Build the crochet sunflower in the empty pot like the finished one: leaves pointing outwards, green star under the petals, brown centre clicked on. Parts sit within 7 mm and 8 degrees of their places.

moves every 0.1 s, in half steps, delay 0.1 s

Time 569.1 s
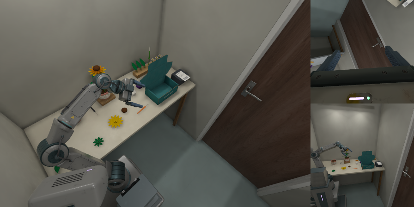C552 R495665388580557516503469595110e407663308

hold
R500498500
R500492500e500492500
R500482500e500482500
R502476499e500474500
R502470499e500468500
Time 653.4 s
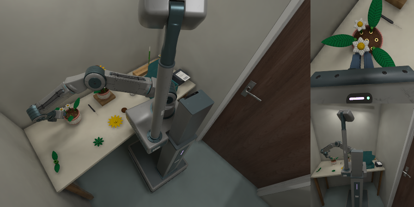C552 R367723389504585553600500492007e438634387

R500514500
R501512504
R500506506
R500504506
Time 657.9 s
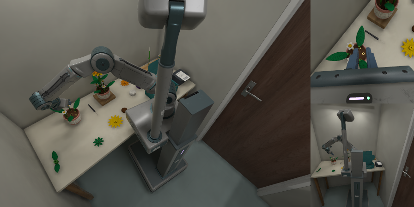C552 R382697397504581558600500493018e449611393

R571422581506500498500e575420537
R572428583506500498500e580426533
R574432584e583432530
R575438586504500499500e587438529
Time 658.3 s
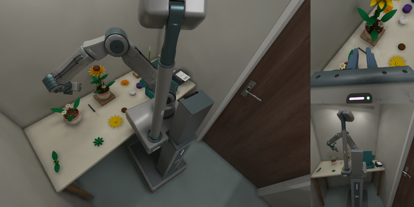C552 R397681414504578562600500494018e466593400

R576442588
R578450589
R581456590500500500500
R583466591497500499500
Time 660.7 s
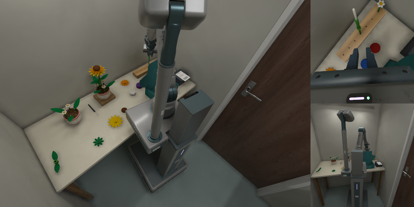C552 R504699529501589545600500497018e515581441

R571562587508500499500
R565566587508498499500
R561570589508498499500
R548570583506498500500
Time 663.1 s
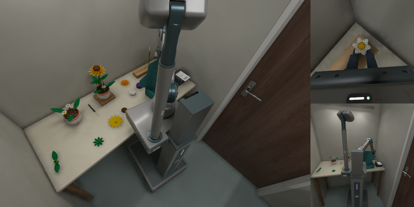C552 R526741572500585553600500500018e527624485

hold
hold
hold
R500496500500500500497
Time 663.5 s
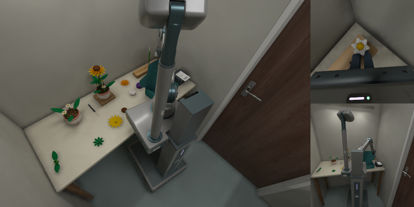C552 R526741572500585553600500500007e527624485

R500476500
R500454500
R500444500
R501442497
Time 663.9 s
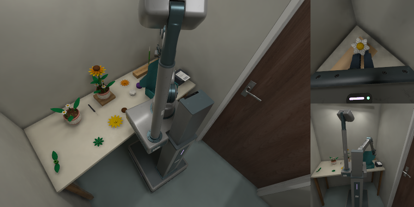C552 R526734572500585553600500500007e528620483

R497430492498498501500
R491414480498496501500e526442459
R480408454498496501500e519426445
R469408430496494499500e503418431
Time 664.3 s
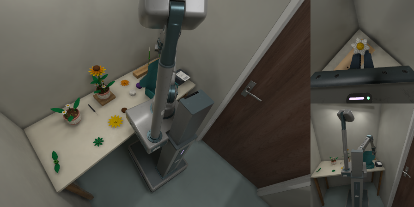C552 R524718569499585553600500502007e532610476

R458418413493494498500e492418424
R453430402492494501500e488426419
R451440397492494501500e486432418
R449448393489494500500
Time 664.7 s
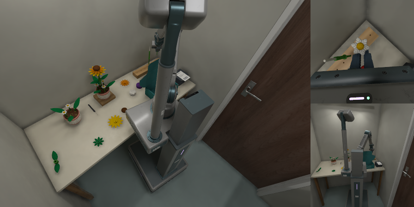C552 R516701550497587549600500506007e531592460

R446454390489492500500
R443458388489492500500
R443462387489490500500
R441466387489488500500
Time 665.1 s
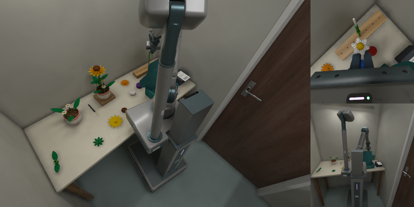C552 R504691527495590543599500511007e528580441

R439468388489486500500
R438470386489484498500
R436474387489480498500
R433476388489478498500
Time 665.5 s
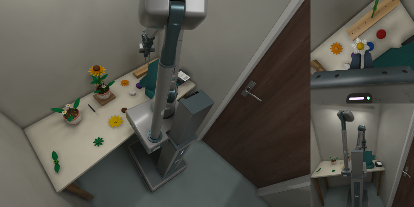C552 R491684502492593536597499522007e525573422

R429480389489476498500
R426482388489474498500
R424484389489474498500
R423488391490472497500
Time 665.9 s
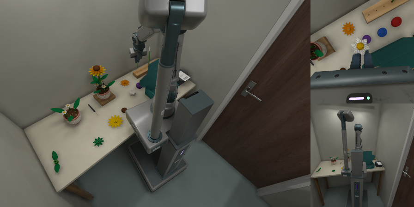C552 R477680478489596527592499539007e522571406

R420494395493470498500
R416498396493470498500
R413502397493470498500
R410504402496470499500
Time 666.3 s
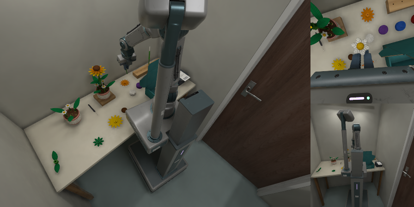C552 R460678456487597520582499558007e522570396

R409510405498470501500
R406516408501472502500
R403522413502474506500
R400526417503474508500e450516586
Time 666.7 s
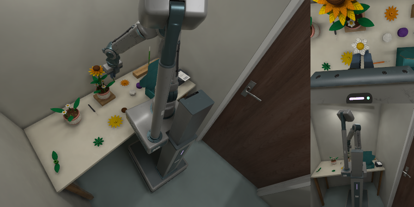C552 R441681436483597517567499574007e519571402

R397530420505476509500e432524584
R395534425507478513500e415530564
R395538427507480514500
R397542430507482514500
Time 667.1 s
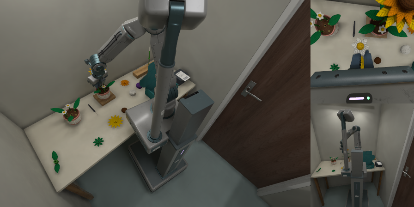C552 R419688419473595517554500584007e505575419

R398548434508482516500
R398554439509482518500
R401562442509484518500e396554482
R407570448508484516500e400560480
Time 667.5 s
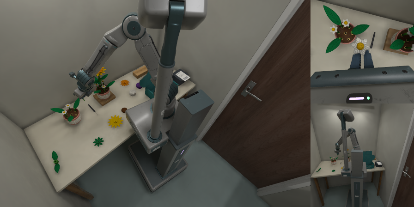C552 R397698404460590518542500591007e482584420

R425578461505486515500e412562478
R446580474505488513500
R473568489503492508500
R491554499
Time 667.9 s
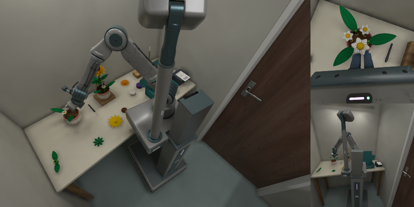C552 R382715396450585517533500595007e463597416

R499538504
R499528504
R499516504
hold
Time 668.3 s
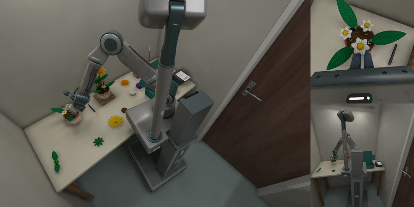C552 R382723396450585517532500595007e457603416

hold
hold
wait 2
R501504497499500503500
R503508497497500503500
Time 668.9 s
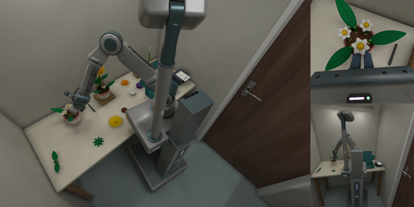C552 R382723396450585517532500595007e457604416

R500508500
R496506501
R494504502
R496504501
